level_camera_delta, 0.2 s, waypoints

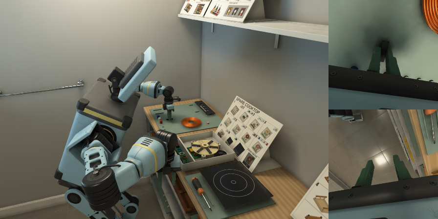R -17 704 807, -1 100 1, 100 1 1, 44. L 5 827 1652, 0 100 0, 26 0 -97, 13. Base. Camera 855, -2 42 91, 100 4 0

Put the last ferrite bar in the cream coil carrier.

R500500500 L502470496500502500487 B500500500
